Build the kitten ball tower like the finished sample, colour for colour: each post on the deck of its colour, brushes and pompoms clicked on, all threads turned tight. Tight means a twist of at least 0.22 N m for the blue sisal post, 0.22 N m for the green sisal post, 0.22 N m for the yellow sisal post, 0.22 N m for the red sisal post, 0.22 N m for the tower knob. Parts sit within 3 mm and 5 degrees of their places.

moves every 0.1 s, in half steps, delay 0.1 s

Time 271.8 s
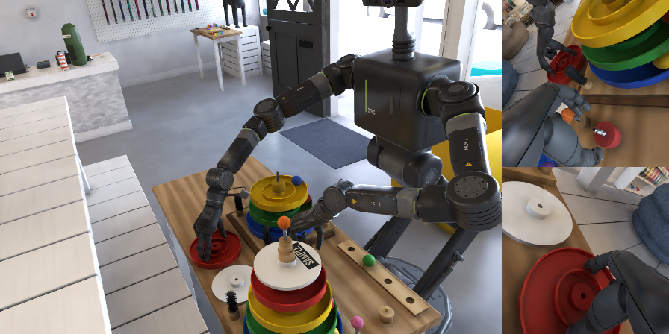C529 R446708496500600500452500412096t515489623i524605625m506604626r490540566l479539560e502629573 L519691472500600500589500455056t515489625i524418626m507418625r490460566l478461560e600624414

L500498502
hold
Rt500504501i500494501m500496500
R502496502500498500500
R502496502500496500500t500506501i500495500m500496500
R502496502500494500500t500505500i500496500m500496500
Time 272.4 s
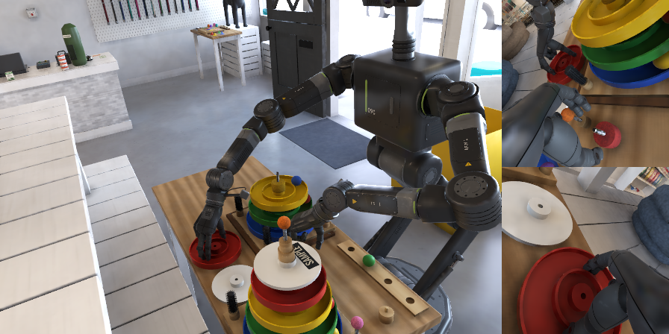C529 R446708496500600500453500412091t515494625i523598626m506601626r490540566l479539560e502629573 L519691472500600500589500455056t515489625i524418626m507418625r490460566l478461560e600624414

Rt500504500i500496500m500496500
R502496502500496500500t500498500i501500500m500495500
R502496502500496500500i500501500m500495500
Rm500495500
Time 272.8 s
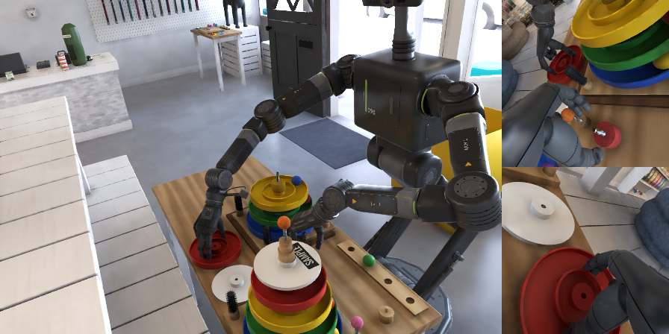C529 R446708496500600500456500410089t515493624i524597625m506596625r490540566l479539560e502629573 L519691472500600500589500455056t515489625i524418626m507418625r490460566l478461560e600624414

Rt500507501i500497500m500499500
Rt500518502i500492501m500496500r500500498l500500498
Rt500526502i499488502m500491500r500500497
R500494502t500524501i499488501m500487499r500500497l501500497
